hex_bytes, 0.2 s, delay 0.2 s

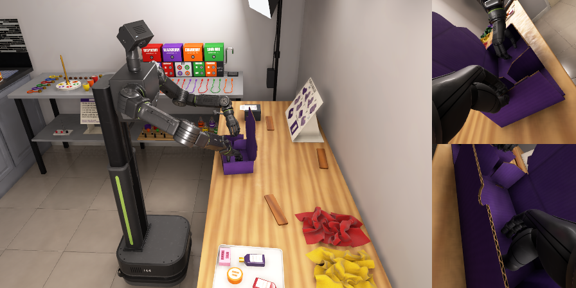R 64 1022 1516, 7 100 -4, 66 -2 75, 41, tips 11 17 103, 17 70 105, 3 70 105, -10 71 102, -23 72 92. L 64 972 1754, 9 98 -14, -26 16 95, 0, tips 13 -44 100, 17 -53 105, 4 -56 106, -10 -61 102, -26 -58 92. Base. Camera 1037, -2 51 86, 100 3 0

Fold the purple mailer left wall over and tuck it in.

7FF8058038008008006738008008008008008008008008008008008008008008007FE7D27C580671A844FC37F186682C7FD7B38148007C680E7FF7DA8097F77D47FF800800800
